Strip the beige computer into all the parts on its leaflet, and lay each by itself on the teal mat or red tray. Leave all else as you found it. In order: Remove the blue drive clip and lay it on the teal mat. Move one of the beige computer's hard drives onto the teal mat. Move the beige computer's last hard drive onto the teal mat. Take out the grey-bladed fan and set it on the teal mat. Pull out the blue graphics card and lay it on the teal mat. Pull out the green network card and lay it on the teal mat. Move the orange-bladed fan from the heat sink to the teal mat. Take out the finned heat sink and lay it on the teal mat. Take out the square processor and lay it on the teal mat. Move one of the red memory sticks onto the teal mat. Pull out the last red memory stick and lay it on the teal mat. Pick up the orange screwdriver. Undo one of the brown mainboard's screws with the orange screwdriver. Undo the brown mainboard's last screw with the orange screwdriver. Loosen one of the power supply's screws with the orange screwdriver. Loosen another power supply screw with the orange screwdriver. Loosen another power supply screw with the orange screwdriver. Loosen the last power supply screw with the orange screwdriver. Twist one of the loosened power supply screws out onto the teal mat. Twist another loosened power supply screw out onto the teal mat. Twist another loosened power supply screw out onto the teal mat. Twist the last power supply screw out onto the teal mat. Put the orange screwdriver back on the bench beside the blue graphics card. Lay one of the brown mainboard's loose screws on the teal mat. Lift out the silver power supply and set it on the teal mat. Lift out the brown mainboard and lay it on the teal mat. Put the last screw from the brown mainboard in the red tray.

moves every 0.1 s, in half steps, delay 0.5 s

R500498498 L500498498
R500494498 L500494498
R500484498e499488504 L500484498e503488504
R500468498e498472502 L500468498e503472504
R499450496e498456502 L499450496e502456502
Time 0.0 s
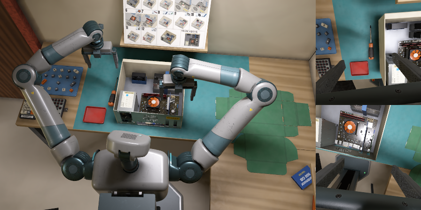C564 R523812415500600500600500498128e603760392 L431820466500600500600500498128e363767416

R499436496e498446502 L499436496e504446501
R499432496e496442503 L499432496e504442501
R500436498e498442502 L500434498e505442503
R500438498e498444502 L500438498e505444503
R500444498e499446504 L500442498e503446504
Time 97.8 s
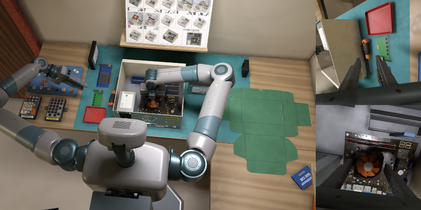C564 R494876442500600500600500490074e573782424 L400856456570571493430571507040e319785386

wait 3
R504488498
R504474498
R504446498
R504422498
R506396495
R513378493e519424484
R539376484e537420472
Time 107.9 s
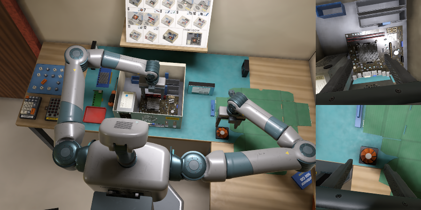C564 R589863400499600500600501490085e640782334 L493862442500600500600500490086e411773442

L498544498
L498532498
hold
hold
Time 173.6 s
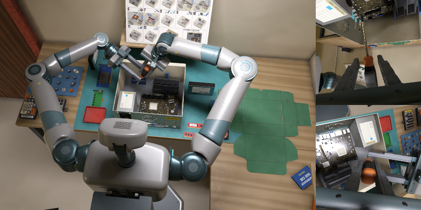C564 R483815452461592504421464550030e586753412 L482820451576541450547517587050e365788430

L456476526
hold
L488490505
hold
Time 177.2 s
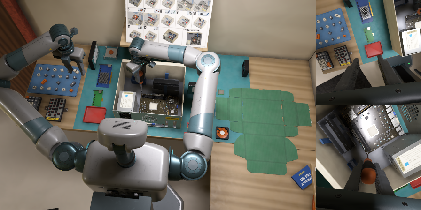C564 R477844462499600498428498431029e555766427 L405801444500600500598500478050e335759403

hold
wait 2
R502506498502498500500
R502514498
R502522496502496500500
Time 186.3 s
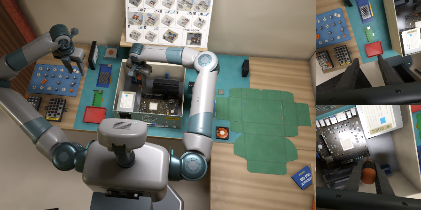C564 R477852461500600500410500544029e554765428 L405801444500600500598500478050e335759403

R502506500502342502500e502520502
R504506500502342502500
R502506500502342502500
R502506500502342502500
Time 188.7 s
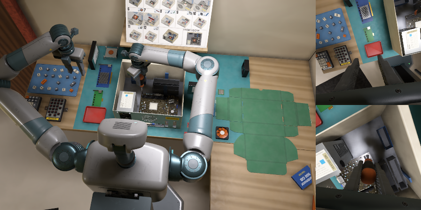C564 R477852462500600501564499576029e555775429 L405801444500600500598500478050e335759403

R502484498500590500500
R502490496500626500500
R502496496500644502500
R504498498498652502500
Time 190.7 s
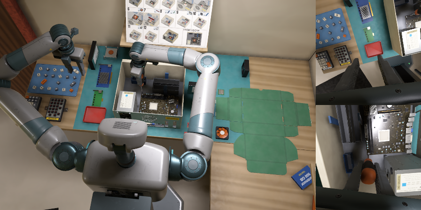C564 R478850462499600500458500409029e555768428 L405801444500600500598500478050e335759403

R502506498500656500500
R502510498500654500500e486484499
R502514498500638500500e484484500
R500512498500560500500
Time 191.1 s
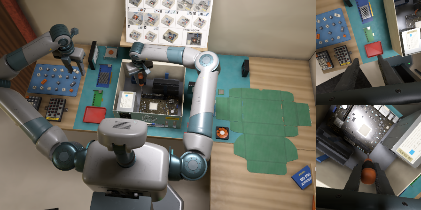C564 R477850462499600500404499471029e554765427 L405801444500600500598500478050e335759403

R502508500502470500500
R502508498502398500500
R504508500502364500500
R504508500502350502500
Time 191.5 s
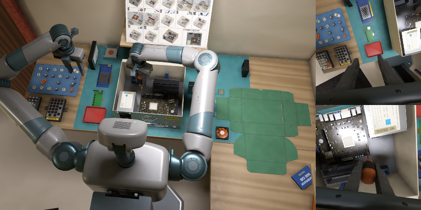C564 R478851462500600501415499553029e553762427 L405801444500600500598500478050e335759403

R504508500502346502500
R504508500502344502500
R502508500502342502500
R502508500502342502500e502526504
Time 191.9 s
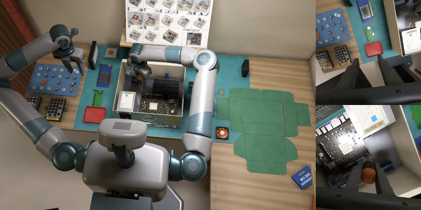C564 R477852461500600500420500560029e552762427 L405801444500600500598500478050e335759403

R502508500502342502500e504520502
R502508500502342502500
R502508500502342502500
R502508500502344502500
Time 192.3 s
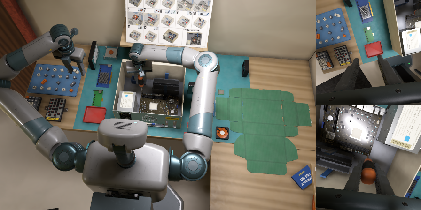C564 R477852461500600500401499484029e554766428 L405801444500600500598500478050e335759403

R502508500502344502500
R502508500502344502500
R502508500502342502500
R502508500500342502500e502520502
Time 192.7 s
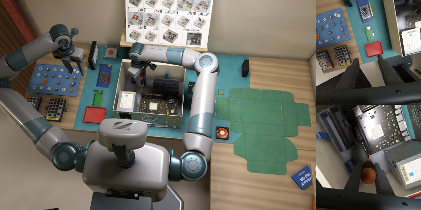C564 R478852461500600499447499415029e554768428 L405801444500600500598500478050e335759403

R502508500500342502500e500518502
R500508500500342502500e500518502
R500508498502342502500e500518502
R500508498502342502500e500520502
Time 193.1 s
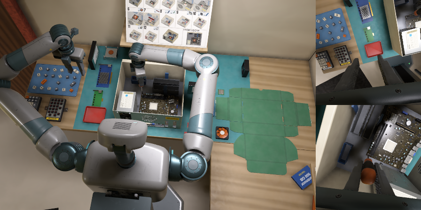C564 R478852462501600500527499404029e554771428 L405801444500600500598500478050e335759403

R502508498502342502500e500520502
R502508498500344502500e506518499
R502508498500350502500
R502508498502390502500
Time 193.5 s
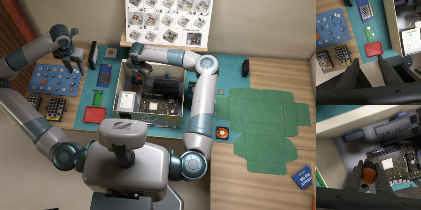C564 R478852462501600500590499457029e555773428 L405801444500600500598500478050e335759403

R502508498502434500500
hold
R502508498
hold
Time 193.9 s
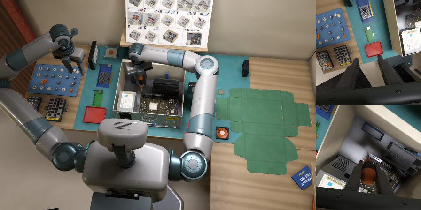C564 R477852462500600500592500539029e555774429 L405801444500600500598500478050e335759403

hold
R502496498500498502500
R502488498500506502500
R502486498500546502500
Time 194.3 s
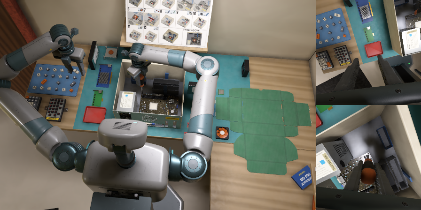C564 R477852462500600500565500576029e555775429 L405801444500600500598500478050e335759403

R502486498500592500500
R502490498500626500500
R502494496498644500500
R502496498498650500500e494490501
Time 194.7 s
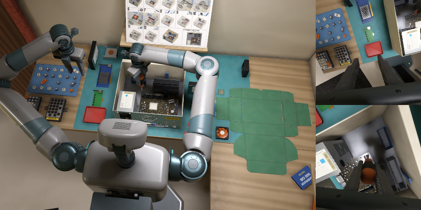C564 R477852462500600500564500577029e555775429 L405801444500600500598500478050e335759403

R504498498500654500500
R504498498500654500500
R504498498500654500500
R502498498500654502500e500486498
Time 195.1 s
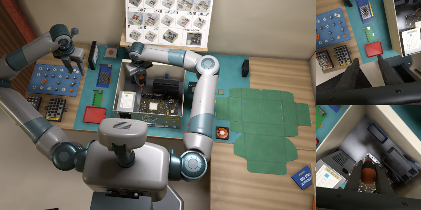C564 R477850462500600500592500540029e556774428 L405801444500600500598500478050e335759403

R502498498500656502500
R502498496500656500500
R502496496498654500500
R502496496500654500500
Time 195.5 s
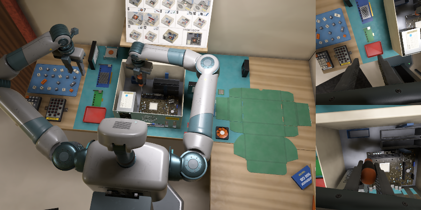C564 R477850462500600500591500459029e555772428 L405801444500600500598500478050e335759403

R502498498500654500500e494484499
R502498496500654500500
R502498496500654502500
R502498498500656502500
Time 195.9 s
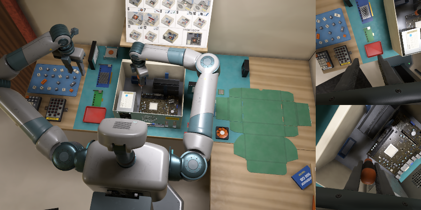C564 R478850462500600500529500404029e555769428 L405801444500600500598500478050e335759403

R502498498500656500500e492476497
R504498498498656500500
R502500496498654500500
R502502498500654500500
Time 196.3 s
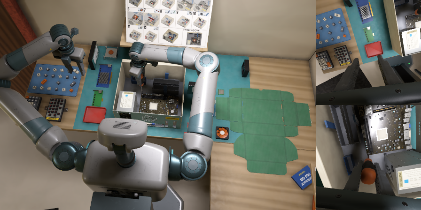C564 R478850462500600500448500414029e554767428 L405801444500600500598500478050e335759403

R500506496500654500500
R500510498500654500500
R500514498500640500500
R502512498500562500500
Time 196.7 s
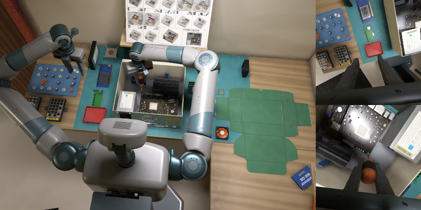C564 R478850462499600500402500482029e554763427 L405801444500600500598500478050e335759403

R502508498502470500500
R504508498502398500500e504520504
R504508500500362500500
R504508500500350502500
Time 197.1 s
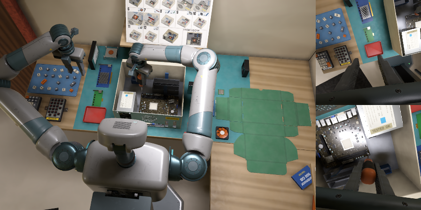C564 R477852461500600500421500561029e552760427 L405801444500600500598500478050e335759403

R504508500502346502500
R504508500502344502500
R504508500502342502500
R504508500502342502500
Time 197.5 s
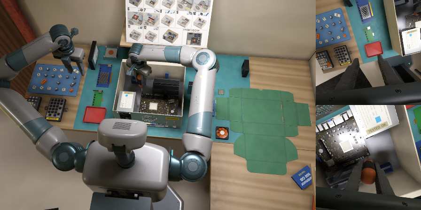C564 R477852461500600500415500553029e551760427 L405801444500600500598500478050e335759403

R504508500502342502500e506526503
R502508500502342502500e508524501
R502508500502342502500e506522501
R502508500502344502500e506522501
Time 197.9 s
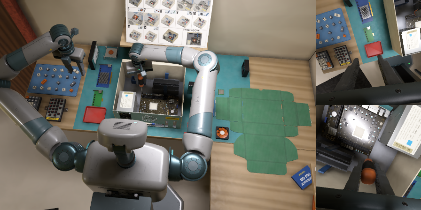C564 R477852461500600500404500474029e553764427 L405801444500600500598500478050e335759403

R502508500502344502500
R502508500502344502500
R502508500502342502500
R502508500502342502500
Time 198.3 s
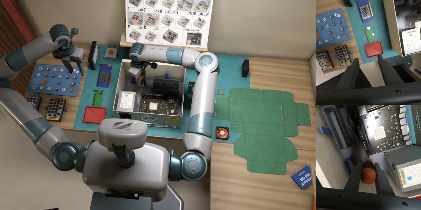C564 R478852461500600500456500410029e554767428 L405801444500600500598500478050e335759403

R500508500502342502500
R500508500500342502500
R500508500500342502500e500520502
R500508500500342502500e500520502
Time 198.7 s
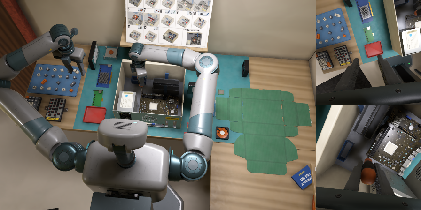C564 R478852462500600500537500407029e554769428 L405801444500600500598500478050e335759403

R500508498502344502500e500518502
R502508498502344502500e502520502
R502510498502350502500e506516499
R502510498500390502500e504514500
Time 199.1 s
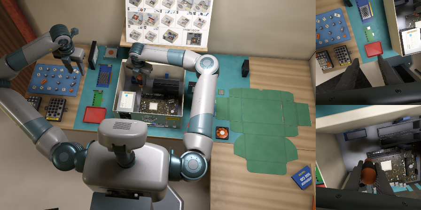C564 R478852462500600500594500467029e555772428 L405801444500600500598500478050e335759403

R502510498500434502500e502510500
Re498514502
hold
hold
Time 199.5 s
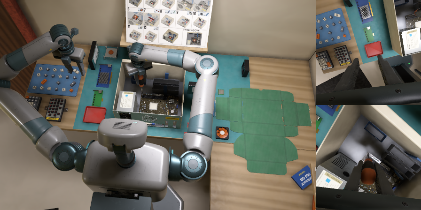C564 R477852462500600500588500548029e555774429 L405801444500600500598500478050e335759403

hold
R502498498
R502488498500506502500
R502486498500546502500
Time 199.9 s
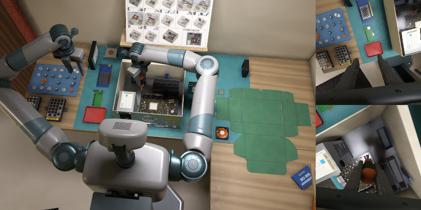C564 R477852462500600500564500577029e555774429 L405801444500600500598500478050e335759403

R502486498500590500500
R504490496500626500500
R504496496500644500500e498486498
R504498498500650500500
R504498498500652500500
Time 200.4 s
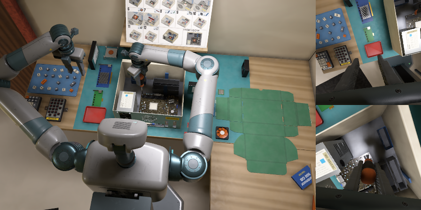C564 R477852462500600500564500577029e555774429 L405801444500600500598500478050e335759403

R502496498500654500500
R502498496498654500500
R502498496498654502500
R502498498500654502500e498484498
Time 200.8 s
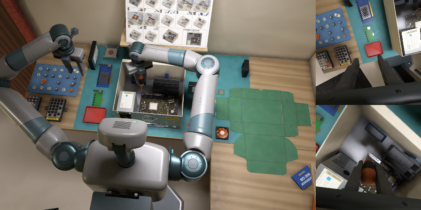C564 R477850462500600500595500530029e556773428 L405801444500600500598500478050e335758403

R504498498500654500500
R502498498500654500500
R502498496498654500500
R502498496500654500500
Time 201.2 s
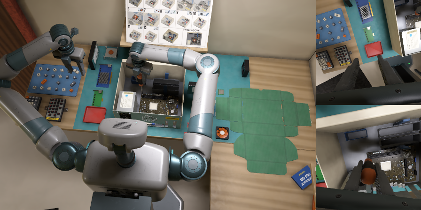C564 R478850462500600500586500450029e555770428 L405801444500600500598500478050e335759403

R502496496500654500500
R502496496500654500500e490480499
R502496496500654500500
R502498498500654500500
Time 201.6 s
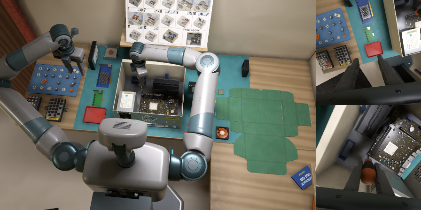C564 R478850462500600500520500402029e555767428 L405801444500600500598500478050e335759403

R500498498500654500500e488476497
R502498498500654500500
R500498498500654500500
R502500498500656500500
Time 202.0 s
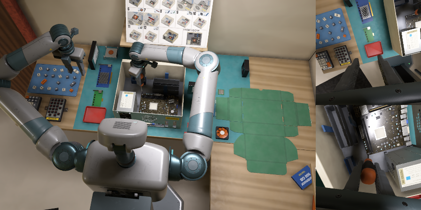C564 R478850462500600500441500420029e554765427 L405801444500600500598500478050e335759403

R500504498500650500500
R502512498500612500500
R502516498
R502514498500528502500
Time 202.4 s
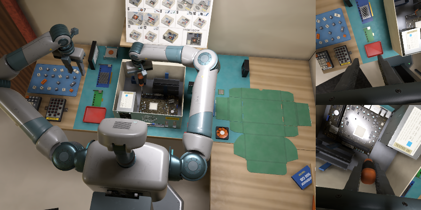C564 R477850462500600500400500491029e553761427 L405801444500600500598500478050e335759403

hold
hold
hold
hold
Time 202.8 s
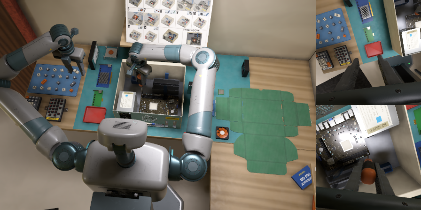C564 R477851462500600500424500564029e551757426 L405801444500600500598500478050e335759403

R502510498502450500500e500510502
R502510498502402500500
R504510498502364500500
R504510500502350502500
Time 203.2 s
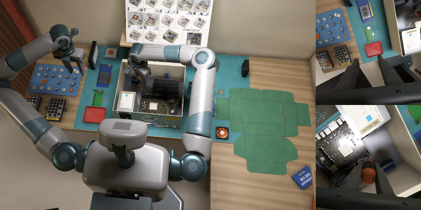C564 R477852461500600500432500574029e550757426 L405801444500600500598500478050e335759403

R504510500502344502500
R504510500502344502500
R504508500502344502500
R504508500502344502500e510528503
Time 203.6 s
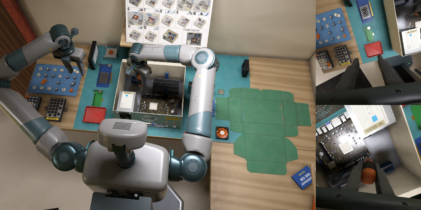C564 R477852461500600500419500559029e550758427 L405801444500600500598500478050e335759403

R502508500502342502500e506526503
R502508500502342502500
R502508500502342502500
R502508500502344502500
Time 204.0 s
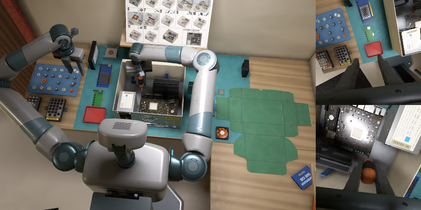C564 R477852461500600500402500482029e552762427 L405801444500600500598500478050e335759403

R502508500502344502500
R502508500502344502500
R502508500502344502500e500524504
R502508500502344502500e504518502
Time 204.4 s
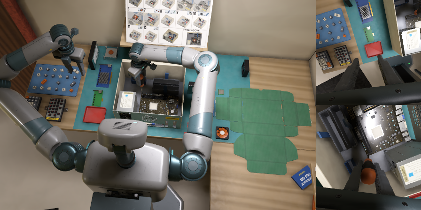C564 R478852461500600500448500415029e553765428 L405801444500600500598500478050e335759403

R500508500500344502500
R500508500500342502500
R500508500502342502500
R500508498502342502500
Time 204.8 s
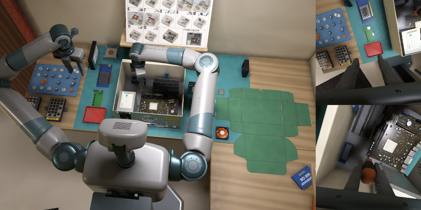C564 R478852462500600500529500404029e554769428 L405801444500600500598500478050e335759403

R502508498502344502500
R502508498502344502500
R502508498500352502500e498516502
R502508498500390500500
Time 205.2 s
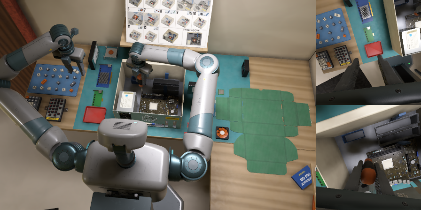C564 R478852462500600500590500457029e555771428 L405801444500600500598500478050e335759403

hold
R502508498502470500500
hold
hold
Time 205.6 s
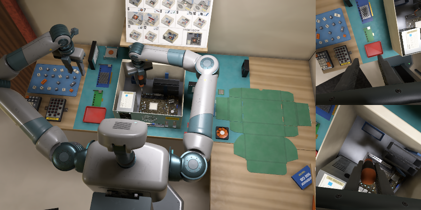C564 R477852462500600500592500539029e555773428 L405801444500600500598500478050e335759403

hold
R502494498500500500500
R504478498500506500500
R509458493500528500500
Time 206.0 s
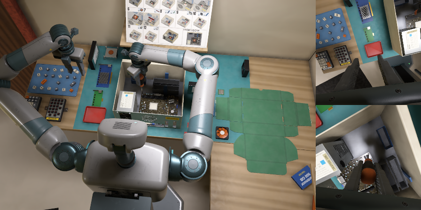C564 R477852462500600500565500576029e555774429 L405801444500600500598500478050e335759403

R517440484500556500500
R533432465500588500500
R549434449500610500500
R566442437500624500500e572448471
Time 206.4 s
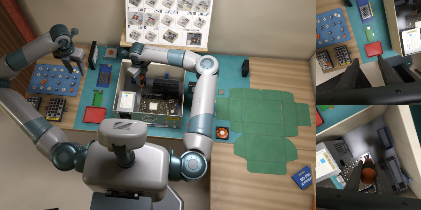C564 R477852462500600500564500577029e555774428 L405801444500600500598500478050e335759403

R576452429500630500500e581448464
R581462424498634500500e585452460
R583470422498634500500e584456456
R583478420498634502500e586460452
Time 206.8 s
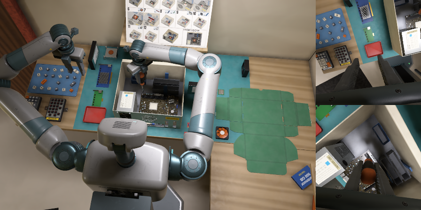C564 R479844460500600500580500559029e558769427 L405801444500600500598500478050e335759403

R583482420498634500500
R585488418498634500500
R585492418498634500500
R587500419498634500500e583476440
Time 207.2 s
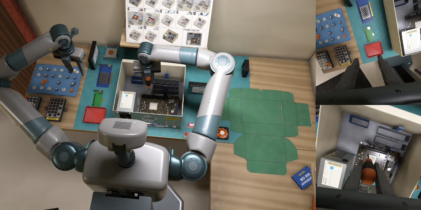C564 R490836450500600501600500495029e570760422 L405801444500600500598500478050e335759403

R585508420498634502500e580480436
R581524424498634502500
R572538431498630500500
R555554447498620500500
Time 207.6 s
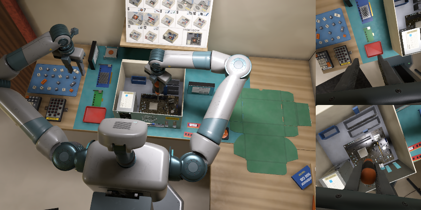C564 R502833438500600501571501429029e584754414 L405801444500600500598500478050e335759403

R537560462498602500500e527524485
R520546478500570500500
R509526489500538500500
hold
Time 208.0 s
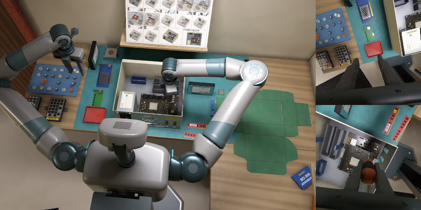C564 R516835426499600501506501400029e597750404 L405801444500600500598500478050e335759403

hold
hold
hold
hold
